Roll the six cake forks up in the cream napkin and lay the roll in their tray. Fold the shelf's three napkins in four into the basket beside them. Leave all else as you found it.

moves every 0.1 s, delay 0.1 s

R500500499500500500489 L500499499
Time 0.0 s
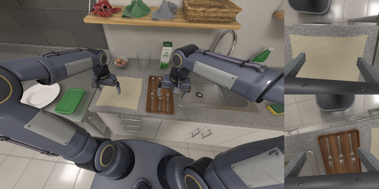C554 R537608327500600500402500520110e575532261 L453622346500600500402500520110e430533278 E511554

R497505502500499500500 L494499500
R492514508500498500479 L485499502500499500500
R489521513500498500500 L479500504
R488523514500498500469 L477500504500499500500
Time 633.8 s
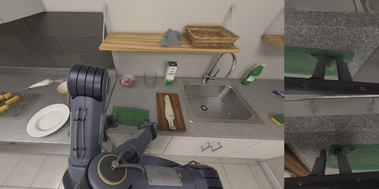C548 R509670335499582558400501498022e482568252 L451670342507582557401500512022e466546304 E503548

R501491499 L501491498
R501488498499500500503 L501488498499500500503
R501487498 L501486498
R501486499499500501504 L501486499499500500505
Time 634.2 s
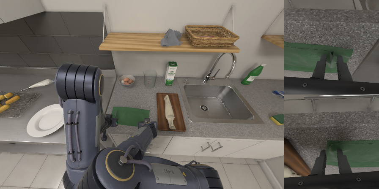C548 R509667335499582557400501498022e487561253 L451667342507583556401500512022e463542299 E503548

R501487499496500500500 L501487499497500500500
R502488500494500500506 L501486501495500501500
R502487505494500500500 L501486503494500501500
R502486508494500500500 L501486505493500501504
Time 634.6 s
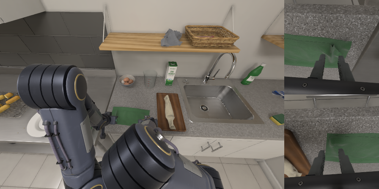C548 R509661335499585552400500498028e503546261 L451661342506585553401500512027e456536289 E503548

R503482513495500500500 L501485508493499501500
R505482513494500500505 L501483510493500501500
R505481513493500500500 L500482511493500501500
R505480516492500500500 L499480513493500501500
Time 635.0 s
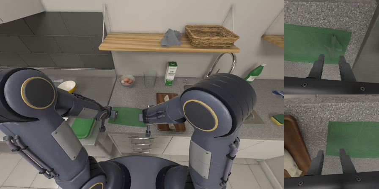C548 R510655340499589545400500498033e537536280 L451655345505590544401500511031e441534281 E503548

R504487511494499500500 L501486508
L502493503498500500503
R500499499
hold
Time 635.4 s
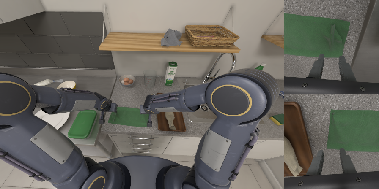C548 R512649345499593537400500497033e550537285 L451649349504593537401500511031e434535279 E503548

hold
hold
hold
R501498503499493498503 L500499498
R501497507498486496505 L500499497499500500505
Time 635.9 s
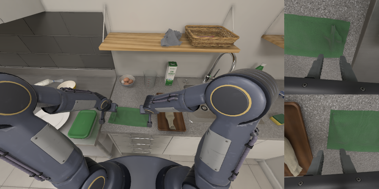C548 R512649345499593537400500497033e549537285 L451649349504593537401500511034e434535279 E503548

R501496509498483495500 L501499497
R500496509497483495508 L501499497499500501508
R499497509497483495500 L501499496498501501500
R499497509497483496503 L501499496
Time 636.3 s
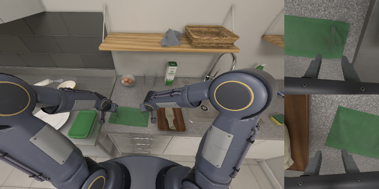C548 R512648349497594534403506475041e554539289 L451649348504593536401500511042e434535278 E503548

R498498508497482496500 L501500497499500500500
R498498508498482495500 L501500496499500500505
R498498507498483495500 L501499496498500500500
R498498507498483495505 L501499496498500500503
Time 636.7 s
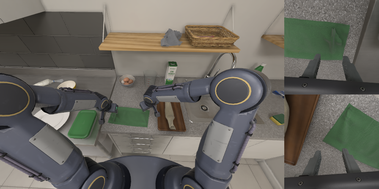C548 R511647353496596529414511451044e558542294 L452649347504594534401500512047e433535278 E503548

R498498507497483495500 L502499497
R497499507497483495503 L502500497499500500500
R497499507497482495500 L502499497
R497499506498483495503 L502499497499500500505
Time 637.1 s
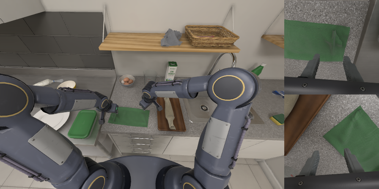C548 R510647356496597523430514430052e559545299 L452649346504595532401500512050e433535278 E503548

R497499506498483496500 L503499496498501501500
R496499506497483496500 L503500496498501501503
R496500505497483495500 L503500497499500500500
R496500504498483495505 L502499497499500500503
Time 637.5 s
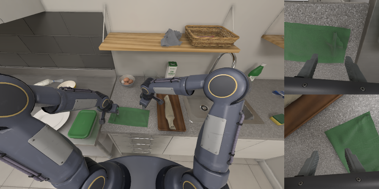C548 R508647359497598519451515414055e560548303 L453649345504595530401500513058e434535278 E503548

R496499504498483495500 L502499496499500500500
R496499504497483495500 L503499496499500500500
R495500504497483497500 L504500497499500500500
R494500504498482499500 L505500497499500500500
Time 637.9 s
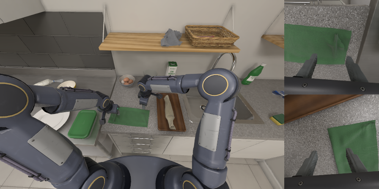C548 R506647361501599514476514404060e558552308 L454649344504596528401500513061e434535278 E503548

R493501503498481500500 L507500496499500500500
R492502503498481499500 L508501495499500500500
R490503504498482499500 L510501495499500500500
R489502504498482500500 L511502496499500500500
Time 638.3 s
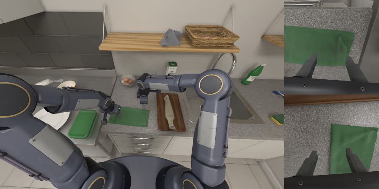C548 R503648363499599511503511401060e558556311 L456650343504596527401500513061e435534279 E503548

R489503504497482500500 L512502495499500501500
R489504504497482499500 L512502495499500501500
R488504503498482499500 L512503495499500500500
R487505503498481499500e495516512 L513503495499500500500
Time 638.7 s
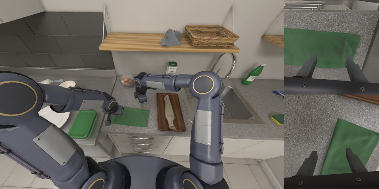C548 R498649365497600506529506404060e556561316 L461651341503597525401500513061e437534280 E503548

R487505503498482500500 L514503495499500500500
R489505503498482500500 L514503495499500500500
R489505503498482499500 L513504495499500500500
R488505502498482499500 L512504496499500500500
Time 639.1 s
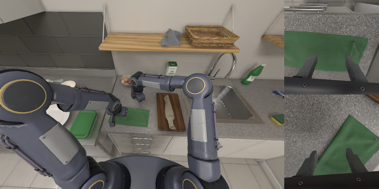C548 R493651367497600502554503416060e554567321 L467652339503597523401500512061e441534282 E503548

R489506501497482500500 L511504497499500500500
R490506501497482500500 L510504497499500500500
R491505501498481500500 L509504497
R492505500498482499500 L507504497499500500500
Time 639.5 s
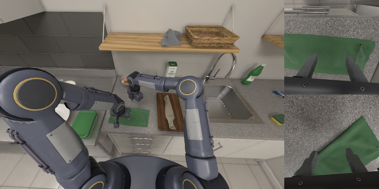C548 R488654368498600497574499433060e549573324 L471654338503598522401500512061e445535285 E503548

R493506499499485500500 L506504498
R493506499500487501500 L505505499
R494506499500488501500 L504505499
R494506498500488501500 L504506498
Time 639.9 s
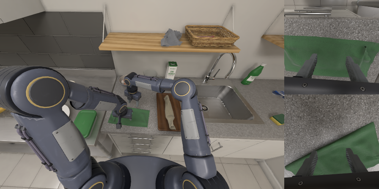C548 R485657368499600495588498453060e546577326 L474656338503598521401500512061e448536287 E503548

R494507497500489501500 L504507498
R494507496500489501500 L504508498
R495508496499488500500 L503509498
R495509495499488500500 L502509499
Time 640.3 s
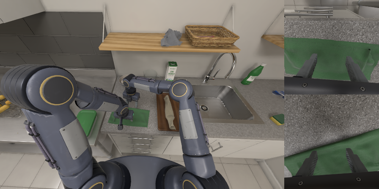C548 R482660368499600494595499468060e544580327 L475660338503598521401500512061e451536289 E503548

R495509495500489501500 L501509499
R495508495500489501500 L501508500
R498505496500493501500 L501505499
hold
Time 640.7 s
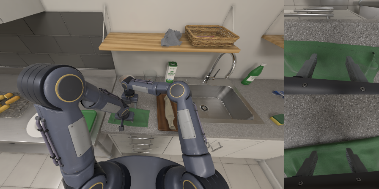C548 R480664366499600493599499485060e543583328 L476664338503598521401500512061e454538293 E503548

hold
hold
R500506498 L501506500
R500513498 L501512500
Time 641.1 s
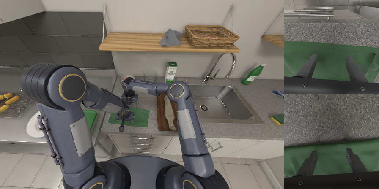C548 R480664366499600493599500487060e543583328 L476664338503598521401500512061e455538293 E503548

R501515499 L500514500
R501511499 L500511499
R500508498 L500508499
R500506499 L500506499
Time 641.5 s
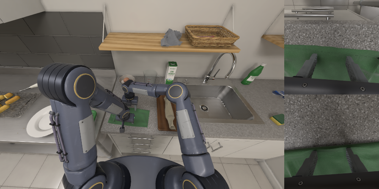C548 R480670365499600493599500487060e542586329 L476669338503598521401500512061e459541297 E503548

R501504500 L500504499
R501503500 L501503499
R501503499
hold
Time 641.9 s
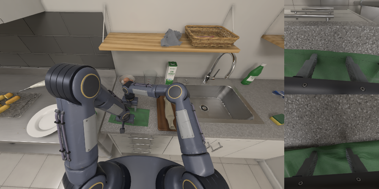C548 R479672366499600493599500487060e542586330 L476671338503598521401500512061e460542299 E503548

R501503499500500499490 L500502499500501500490
R501503499500500499490 L500502499500501500490
R501503499500500500490 L500502499500500500490
hold
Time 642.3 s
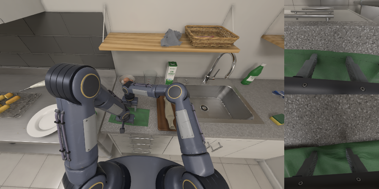C548 R479672366499600494599500487060e542586330 L476671338503598521401500513061e460542299 E503548

R501503499499500500503 L500502499500500500503
hold
R500503499500500500495 L500502499500500500490
R501503498500500500490 L500502498500500500490
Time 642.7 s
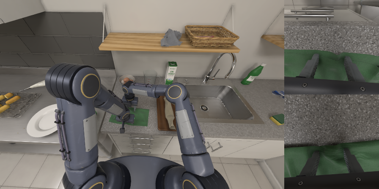C548 R479672366499600493599500487053e542587330 L476671339503598521401500513054e460542299 E503548

R501503498500499500490 L500502498500500500490
hold
R500503499500500500503 L500502499499500500503
R500503499500500500495 L500502499499500500494
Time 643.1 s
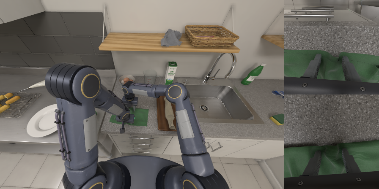C548 R479672366499600494599500487044e542586330 L476671338503598521401500513044e460542299 E503548

R501503499500500500490 L500502499500500500490
R501503499499500500490 L500502499500500500490
R501503499499500500490
R501503499500500500497 L500502499500500500503
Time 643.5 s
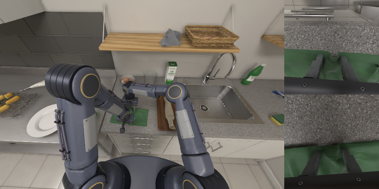C548 R479672366499600493599500487043e542586330 L476671338503598521401500513037e460542299 E503548

R501503498500500500504
R501503498500500500495 L500502498500500500490
L500502498500500500490
R501503499500500500490 L500502498500500500490
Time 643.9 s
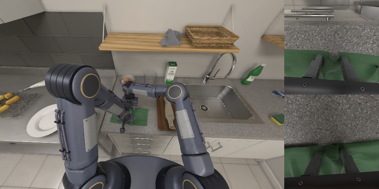C548 R479672366499600494599500487040e542586330 L476671338503598521401500512040e460542299 E503548

R501503498499500500490 L500502498500500500494
R501503499499500500503 L500502499500500500504
hold
R501503498500500500494 L500502499500500500490
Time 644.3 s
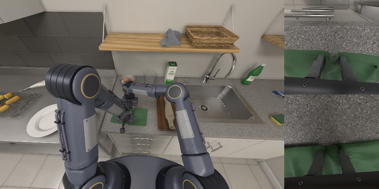C548 R479672366499600493599500487031e542586330 L476671338503598521401500512034e460542299 E503548

R501503498500500500490 L500502499500500500490
R501503498500500500490 L500502498499501500490
R501503499500500500490
R500503499500500500503 L500502499500500500500
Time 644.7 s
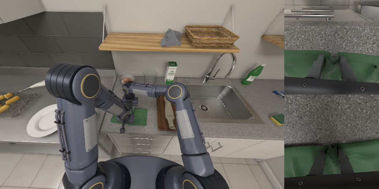C548 R479672366499600494599500487024e542586330 L476671338503598521401500513026e460542299 E503548

L500502499500500500503
R501503499499500500490 L500502499500500500494
R501503499499500500490 L499502499500500500490
R501503499500500500490 L499502499500500500490
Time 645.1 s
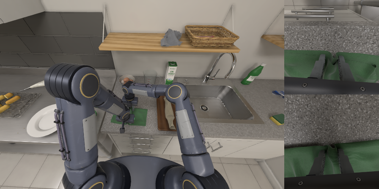C548 R479672366499600493599500487027e542586330 L476671338503598521401500513027e460542299 E503548

L500502499500500500490
hold
R501503498500500500503 L500502498500500500503
R501503498499500500494 L500502498500500500494
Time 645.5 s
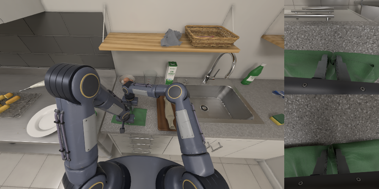C548 R479672366499600494599500487017e542586330 L476671339503598521401500513017e460542299 E503548

R501503499499500499490 L500502498500500501490
R501503499500500499490e501506502 L500502498500500501490
R501503498500500500490e502505502 L500502498499500500490
hold
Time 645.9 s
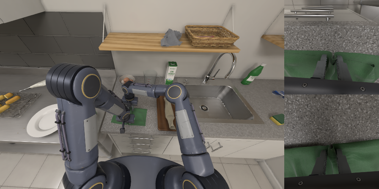C548 R479672366500600494599500487020e542587330 L476671338503598521401500513015e461542299 E503548

L499502499500500500503
hold
hold
hold
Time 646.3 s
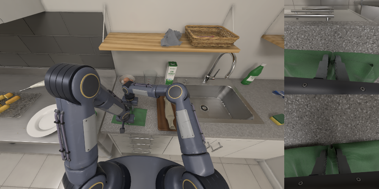C548 R479671366499600494599500487020e542587330 L476671338503598521401500513013e460542299 E503548

hold
R500503499500500500496 L500502498500500500493
L500502498500500500493
L500502499500500500493
hold
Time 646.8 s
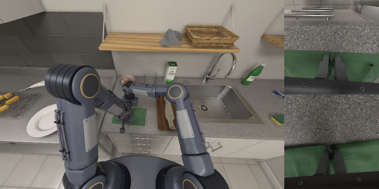C548 R479671366499600494599500487005e542587330 L476671338503598521401500513005e460542299 E503548

R500503499500500500503 L500502498499500500504
hold
R500503499499500500495 L500502499500500500495
hold
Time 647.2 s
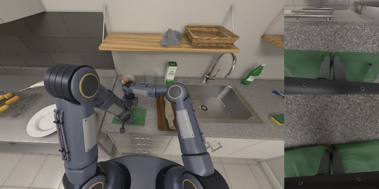C548 R480671366499600494599500487005e542587330 L476671338503598521401501513006e459542299 E503548

hold
hold
R500503498
hold
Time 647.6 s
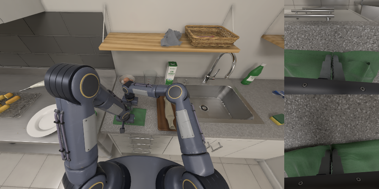C548 R479671366499600493599500487003e542587330 L476671339503598521401501513003e460542299 E503548

hold
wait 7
R500498499 L499498498
R500494499 L499493498
R500488499 L500489498
